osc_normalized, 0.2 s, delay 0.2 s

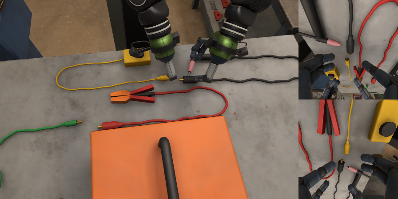R 312 47 79, -3 19 -98, -98 -19 0, 52, tips 0 -35 132, 12 34 134, -12 34 134. L 330 138 81, -7 -35 -93, 98 -19 0, 58, tips 0 38 137, 12 -37 138, -12 -37 138. Base. Camera 642 -64 617, -39 8 -92, 14 99 3

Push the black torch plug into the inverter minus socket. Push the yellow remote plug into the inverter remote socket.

[0.000, 0.000, 0.000, 0.000, 0.000, 0.000, 0.17, 0.000, 0.000, 0.000, 0.000, 0.000, 0.000, 0.000, 0.000, 0.000, 0.000, 0.000, 0.000, 0.000, 0.000, 0.000, 0.07, 0.000, 0.000, 0.000, 0.000, 0.000, 0.000, 0.000, 0.000, 0.000, 0.000, 0.000, 0.000]
